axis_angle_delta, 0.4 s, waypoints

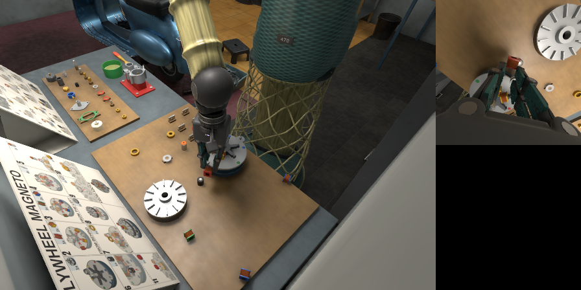R 727 -5 112, 2 1 -100, 23 -97 -1, 21. Base. Camera 1115 207 655, -60 -30 -74, -48 88 3

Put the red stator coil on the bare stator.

position: -9.1 -7.3 1.8; rotation: -0.02 0.01 1.00 42.4; gripper: 0.0
base: 0.0 0.0 0.0
